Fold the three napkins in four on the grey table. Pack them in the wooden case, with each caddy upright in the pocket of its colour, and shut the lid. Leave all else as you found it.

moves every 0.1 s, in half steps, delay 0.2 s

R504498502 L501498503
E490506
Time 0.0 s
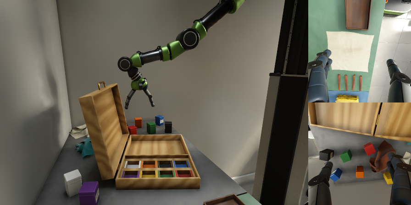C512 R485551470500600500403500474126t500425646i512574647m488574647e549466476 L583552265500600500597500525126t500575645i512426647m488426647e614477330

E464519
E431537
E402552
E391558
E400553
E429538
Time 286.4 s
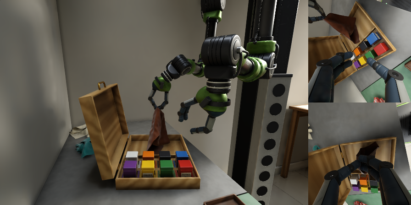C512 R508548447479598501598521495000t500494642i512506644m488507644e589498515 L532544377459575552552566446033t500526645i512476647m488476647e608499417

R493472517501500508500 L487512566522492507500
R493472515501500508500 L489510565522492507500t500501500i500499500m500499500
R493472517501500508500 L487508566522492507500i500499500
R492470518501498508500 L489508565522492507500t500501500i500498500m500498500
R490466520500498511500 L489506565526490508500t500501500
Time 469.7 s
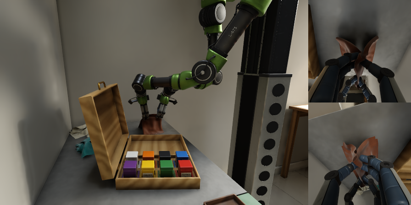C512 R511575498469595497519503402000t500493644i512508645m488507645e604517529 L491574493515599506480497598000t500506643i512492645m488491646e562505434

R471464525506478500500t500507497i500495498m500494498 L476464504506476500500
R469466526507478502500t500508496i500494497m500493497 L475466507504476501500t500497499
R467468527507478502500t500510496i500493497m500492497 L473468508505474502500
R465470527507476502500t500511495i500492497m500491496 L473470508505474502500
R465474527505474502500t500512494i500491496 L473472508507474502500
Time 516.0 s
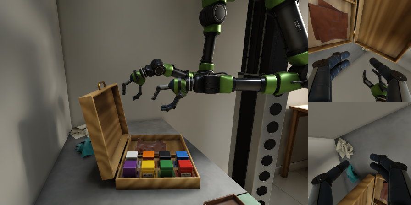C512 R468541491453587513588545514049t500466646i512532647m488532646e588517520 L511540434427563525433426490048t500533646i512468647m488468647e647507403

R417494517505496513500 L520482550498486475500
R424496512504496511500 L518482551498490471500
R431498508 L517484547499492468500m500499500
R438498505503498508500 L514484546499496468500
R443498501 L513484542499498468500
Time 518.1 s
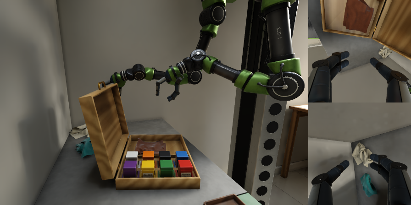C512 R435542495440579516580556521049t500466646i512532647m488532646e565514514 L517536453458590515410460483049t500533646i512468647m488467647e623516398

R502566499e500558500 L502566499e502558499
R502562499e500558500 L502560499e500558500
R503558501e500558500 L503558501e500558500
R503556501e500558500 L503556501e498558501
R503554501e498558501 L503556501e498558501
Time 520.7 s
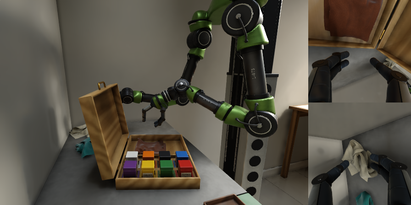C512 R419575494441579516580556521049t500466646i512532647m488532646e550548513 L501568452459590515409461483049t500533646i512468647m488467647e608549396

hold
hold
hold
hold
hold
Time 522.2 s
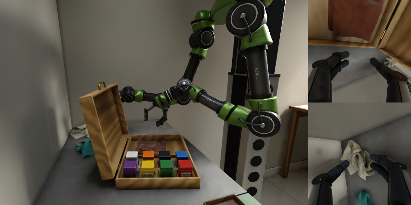C512 R421575494444581518582553520048t500467645i512532647m488532646e549547512 L502568452458589515410460483049t500533646i512468647m488467647e608549397

R501514502500514470500t500504500i500497500m500498500
R501514502500514470500t500501500i500498500m500498500
R501514502499514468500t500503500i500498500m500498500
R498514501499514468500t500501500m500498500
R498514501500514470500t500503500i500498500
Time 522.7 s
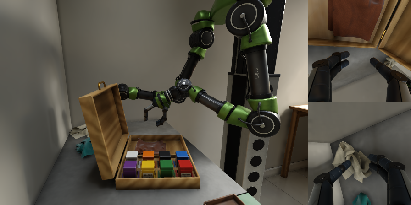C512 R420578494462590521592536513040t500472645i512528647m488529646e540543510 L502568452458589515410460483049t500533646i512468647m488467647e608549397

R499514503500512470500t500501500m500498500
R499512503499510475500t500503500i500498500
R501508502499508479500t500499500i500499500
R501504502500506487500
Ri500501500
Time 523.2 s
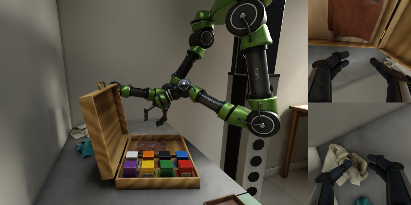C512 R420581495481595523598519505036t500474645i512526646m488527646e530537507 L502568452458589515410460483049t500533646i512468647m488467647e608549397

hold
hold
hold
R501494491496504499500
R500492481492510501500
R499486467487516500500t500504500i500497500m500498500
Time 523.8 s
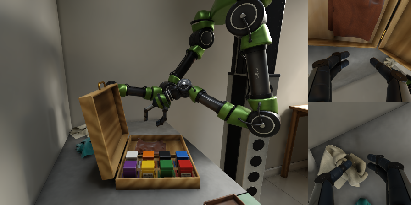C512 R420582495489596524599511502036t500473645i512526646m488526646e527535506 L502568452458589515410460483049t500533646i512468647m488467647e608549397

R500484458481522500500t500499500i500500501m500501500
R500482451479526501500t500503500i500497500m500498500
R499484449477528502500t500501500i500499500m500501500
R499486449477530502500t500500501m500499500
R498488452475530501500t500499500
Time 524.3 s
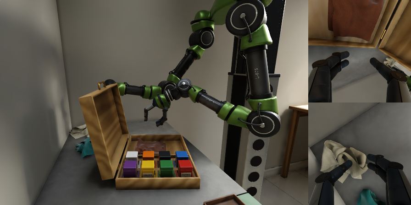C512 R420580489490598516599511490034t500474645i512525647m488525646e525533504 L502568452458589515410460483049t500533646i512468647m488467647e608549397

R499492456475530501500
R496492459475528501500
R497496463477528502500
R497498467477530502500
R498498471477530502500
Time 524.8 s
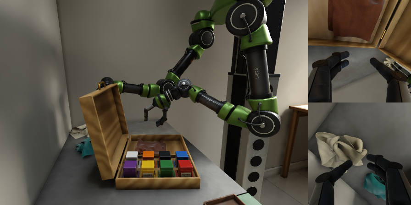C512 R419578479491600502595509469033t500474645i512524647m488525646e522530501 L502568452458589515410460483049t500533646i512468647m488467647e608549397

R497498473475530501500
R496504476475530501500
R496510478475530501500t500501500
R495518480477528502500
R496522482477528502500
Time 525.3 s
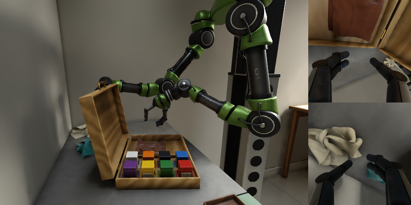C512 R418579473489599488587503450033t500474645i512524647m488525646e521529500 L502568452458589515410460483049t500533646i512468647m488467647e608549397

R497528484477528502500
R497532486477528500500
R497530491479526501500
R498524494483520500500
R499514498490514501500
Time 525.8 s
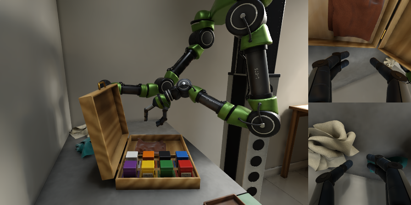C512 R417582469485596476577496436032t500475645i512524647m488525646e520528500 L502568452458589515410460483049t500533646i512468647m488467647e608549397

hold
R502502499498502501500
hold
hold
hold
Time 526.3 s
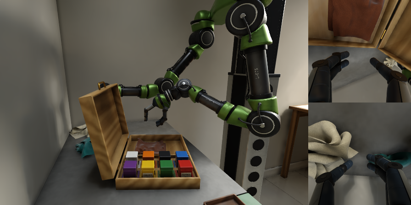C512 R416586468482594470569490428032t500475645i512524647m488525646e520528501 L502568452458589515410460483049t500533646i512468647m488467647e608549397

R503502501
R502508499
R502514499
R499520498
R497524499
R496524499
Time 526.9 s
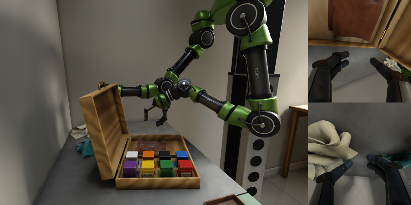C512 R416588468482594469569490428032t500475645i512524647m488525646e520528500 L502568452458589515410460483049t500533646i512468647m488467647e608549397

R493520505
R489516510
R488510515
R492506513
R495502510
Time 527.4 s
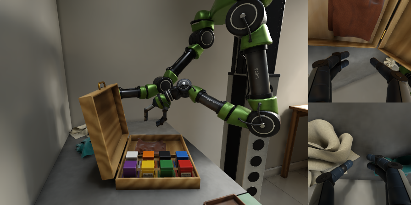C512 R415592468482594469569490428032t500475645i512524647m488525646e518526500 L502568452458589515410460483049t500533646i512468647m488467647e608549397

hold
hold
hold
hold
R502500499
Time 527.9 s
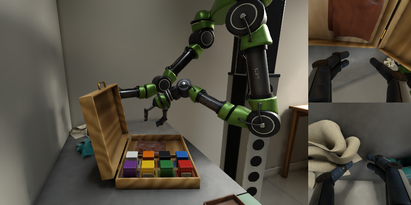C512 R413593470482594469569490428032t500475645i512524647m488525646e517525501 L502568452458589515410460483049t500533646i512468647m488467647e608549397

R502502499
R501504497
R501506497498500501500
R501508497t500501500i500498500
Rt500505499i500495499m500497500
R502506499500500500500t500509498i500492498m500493499
Rt500511497i500491497m500491498
Rt500509497i500492498m500492498
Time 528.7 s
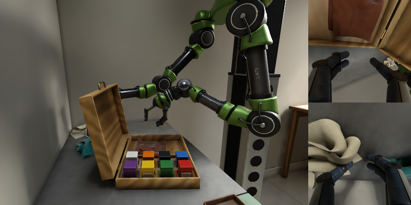C512 R413594469481593469569490428030t500476645i512523647m488524646e516525501 L503568452458589515410460483049t500533646i512468647m488467647e608549397

Rt500495502i500502501m500502501
R503504501t500495503i500504502m500503502
Rt500493503i500505503
Rt500498501i500502501m500500501
Rt500504499i500497500m500495499
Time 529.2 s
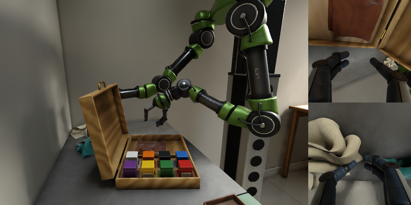C512 R413594469482593469569490428018t500483644i512517645m488519646e516525500 L502568452458589515410460483049t500533646i512468647m488467647e608549397

Rt500509497i500494498m500491497
R503508501
Rt500508497i500492498m500493497
Rt500504499i500494500m500496499
Rt500501500i500496500m500498500
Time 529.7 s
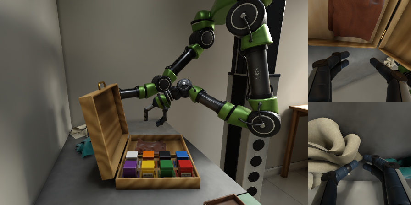C512 R413594469482593469569490428007t500489642i512515644m488513644e516525500 L502568452458589515410460483049t500533646i512468647m488467647e608549397

Rt500501500i500497500m500498500
R503506501t500501500i500497500
Rt500503500i500496500m500497500
R503508501i500496500
hold
Rt500500501i500498501
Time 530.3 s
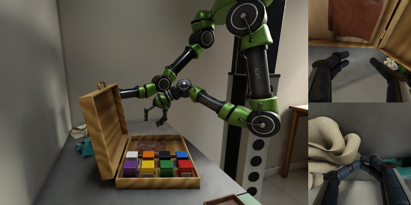C512 R413594469482593469569490428000t500494641i512509643m488508643e516524500 L503568452458589515410460483049t500533646i512468647m488467647e608549397

hold
Rt500501500i500497501m500498500
Rt500503499i500496500m500497500
R503508503
Rt500506497i500493499m500495498
Rm500495498
Rt500505498i500495499
Rt500503499i500496500m500497499
Rt500506498i500495499m500495498
Ri500494498m500494497
Rt500507497m500494498
Ri500493498
Rm500494498
Rm500493497
hold
Rt500507497
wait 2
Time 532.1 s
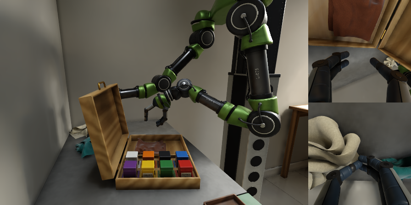C512 R413594469482593469569490428000t500498642i512505643m488504644e516524500 L503568452458589515410460483049t500533646i512468647m488467647e608549397

Ri500493498
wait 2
R503500501t500506497i500494498m500494497
R503498503t500498500i500500501m500501500
R503494503497498499500t500490503i500506503m500507502
R506488504496494495500t500488504i500508503m500509503
R511486502493490492500t500485503i500515503m500512502
R516486503490486489500t500493502i500510502m500506501
R520490503487482488500t500489500i500511500m500510500
R520494503487482488500t500497500i500502500m500504500
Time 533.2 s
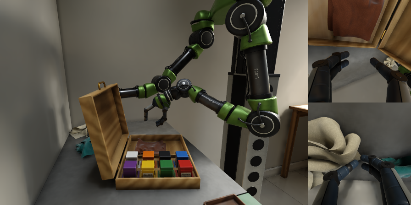C512 R413593469484593467570487430009t500487645i512512646m488512647e516525501 L502568452458589515410460483049t500533646i512468647m488467647e608549397

R512498504490484489500t500493500i500506500m500508500
R503504508493490492500m500505500
R497506510
R496508508
R498506507
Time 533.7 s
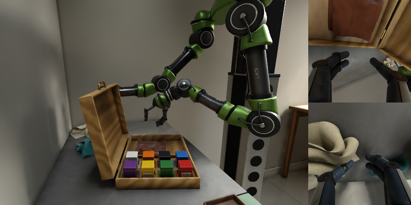C512 R416592469495591460576477439029t500477646i512523647m488522647e515524504 L502568452458589515410460483049t500533646i512468647m488467647e608549397

Rt500498500
hold
Rt500496501
Rt500495501
hold
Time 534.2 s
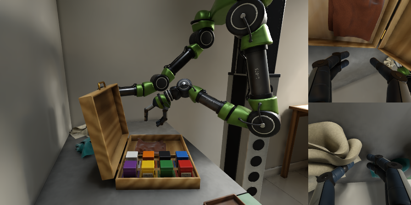C512 R415593470496591459576476440029t500478645i512524647m488524647e513523504 L503568452458589515410460483049t500533646i512468647m488467647e608549397

Rt500494502
Rt500493502
R503504501
Rt500493502
R503506501
Rt500492502
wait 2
R505506502499498498500t500491502
R508506506
R516506509501494497500
R526508512504494499500
R533508516506492498500t500492501
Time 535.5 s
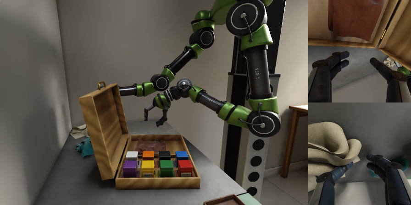C512 R416593470496591458577476441032t500475645i512524647m488524647e513523504 L502568452458589515410460483049t500533646i512468647m488467647e608549397

R538510518505490496500
R540512518505490496500t500495501
R541512519504490494500t500498501
R541512519506490494500t500499501
R541512519506490494500t500500501
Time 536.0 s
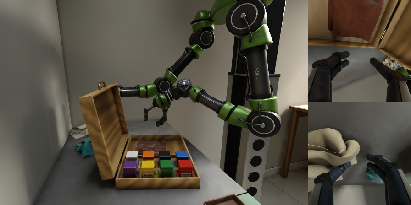C512 R421592473499592461580478445037t500470646i512524647m488524647e518528506 L503568452458589515410460483049t500533646i512468647m488467647e608549397

R541512519506490494500t500501500
R541512519506490494500t500501500
R541512519506490494500t500501500
R541510519506490494500t500501501
R541510519504490494500t500501501
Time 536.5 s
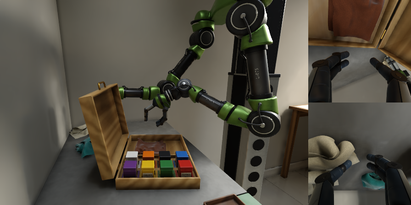C512 R427593476503594465584479449034t500473646i512524647m488524647e524533507 L502568452458589515410460483049t500533646i512468647m488467647e608549397

R539508520504490494500
R539508520507490495500
R539508520507490495500
R539508520507490495500t500498500
R538508518507490495500
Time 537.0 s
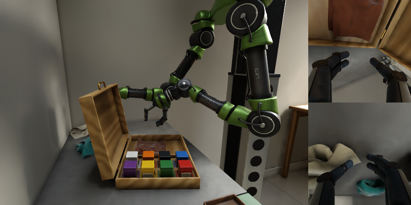C512 R434593480506595469587479454031t500476646i512524647m488524647e529537509 L502568452458589515410460483049t500533646i512468647m488467647e608549397

R536508519507490495500
R537506521507490495500t500497501
R535506520505490496500
R531506516
R524506513502494495500
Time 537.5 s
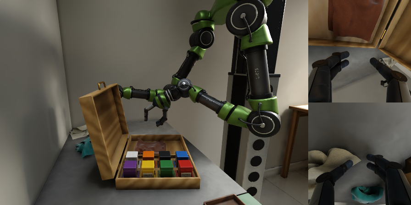C512 R440593483510596474589480459032t500475645i512524647m488524647e534540510 L502568452458589515410460483049t500533646i512468647m488467647e608549397

hold
R510508505
R507508502501500497500
hold
hold
hold
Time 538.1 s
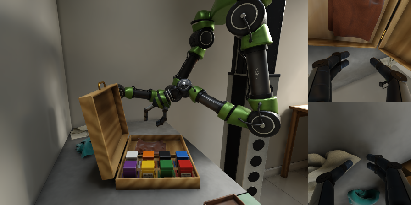C512 R443593485512596476590480462032t500475645i512524647m488524647e536541511 L502568452458589515410460483049t500533646i512468647m488467647e608549397

R510506505
R515506507501500497500
R526504512503498497500
R536504517506496498500
R544504522508494497500
R549504523508492497500
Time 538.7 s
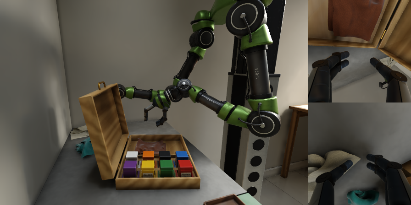C512 R444593485512596476590480462033t500474646i512524647m488524647e537542511 L502568452458589515410460483049t500533646i512468647m488467647e608549397

R551504524509492497500
R551502524509492497500t500500501
R551502524509492497500
R549500525508492497500
R549502525508494497500t500500499
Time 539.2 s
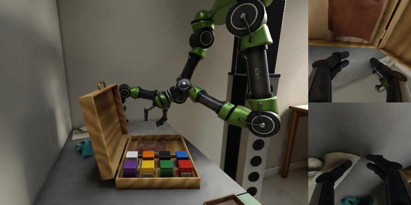C512 R452593490513597482592481466033t500474646i512524647m488524647e545545513 L502568452458589515410460483049t500533646i512468647m488467647e608549397

R549500525508494497500
R549500523509494497500
R549498523509492497500
R548500521508492497500
R549502523508492497500t500501500
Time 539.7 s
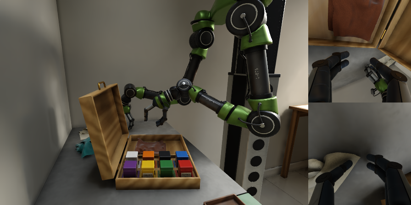C512 R461593494515598488593482469033t500474645i512524647m488524647e552548515 L502568452458589515410460483049t500533646i512468647m488467647e608549397

R545504520508492499500
R540504518
R530506513506496498500
hold
Rt500499501
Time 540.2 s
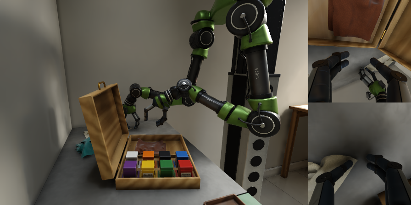C512 R470593498517598494595482473032t500475645i512524647m488524647e560550517 L502568452458589515410460483049t500533646i512468647m488467647e608549397

hold
Rt500498501
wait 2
Rt500497501 L503498501
L503494501
Re503488501 L502488499e500488500
Rt500497501e504480501 L500480500e500480500
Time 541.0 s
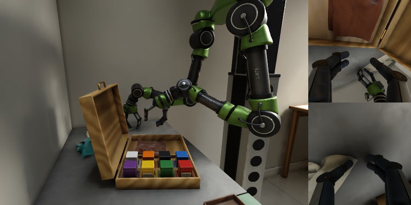C512 R472593499517598496595482474031t500476645i512524647m488524647e561551517 L502568452458589515410460483049t500533646i512468647m488467647e608549397

Re505472502 L500472500e500470500
Rt500496501e505466502 L503466501e500464500
R503508501e505460502 L503460501e500460500
Re505454502 L503454501e500454500
Re505450502 L502448499e500448500
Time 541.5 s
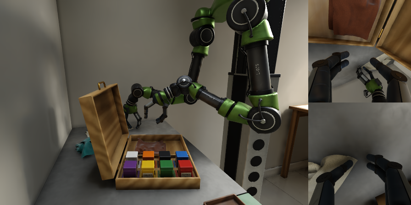C512 R472593499517598496595482474032t500476645i512524647m488524647e562547517 L502563452458589515410460483049t500533646i512468647m488467647e608546397

Re504446501 L500444500e500446500
Re503444501 L500442500e500444500
Re503444501 L501440502e498444501
Rt500495502e500444500 L503440501e498444501
Re500444500 L503440501e498444501
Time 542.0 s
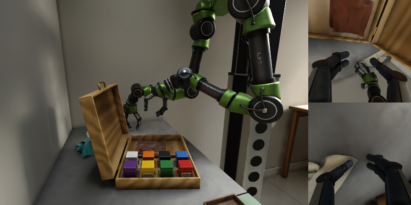C512 R472593499517598496595482474031t500476645i512524647m488524647e563538517 L502553452458589515410460483049t500533646i512468647m488467647e608536397

Re497444499 L503440501e500444500
Re496442499 L500442500e500444500
R503506501e493442498 L500446500e500442500
Rt500494501e493444498 L500452500e502444499
Re493450498 L501458502e502452499
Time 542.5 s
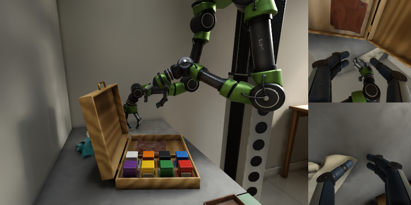C512 R472593499517598496595482474031t500476646i512524647m488524647e562527517 L503543452458589515410460483049t500533646i512468647m488467647e608525397

Re493458498 L503464501e502460499
Re495468498 L503470501e500470500
L503476501e500478500
Le500486500
hold
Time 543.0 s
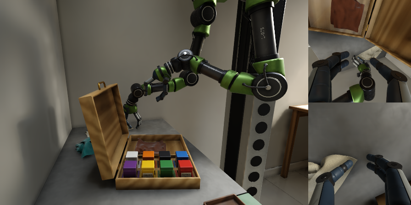C512 R472593499517598496595482474032t500475645i512524647m488524647e561517517 L503534452458589515410460483049t500533646i512468647m488467647e608516397

L500496500
hold
Rt500494502
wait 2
R500498500500500500500
R500496500
R494492502500498500500t500494501
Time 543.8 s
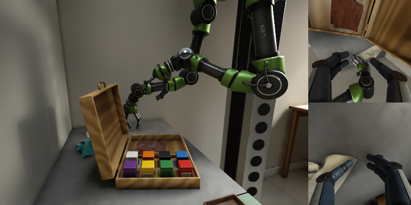C512 R472593499517598496595482473032t500475646i512524647m488524647e561516517 L503533452458589515410460483049t500533646i512468647m488467647e608514397

R486490503502496499500
R479490506504494501500t500498500 L503498501
R472492506505492502500t500502499
R473500508507492502500t500505499
R475506507505492502500
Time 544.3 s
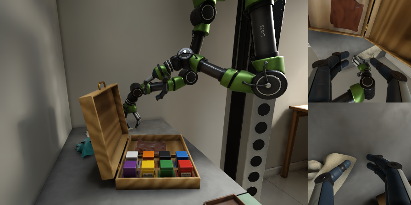C512 R471592500517598496595482475037t500470647i512524647m488524647e559515517 L502533452458590515410460483049t500533646i512468647m488467647e608515397

R480508505
R489512504503498501500
hold
hold
hold
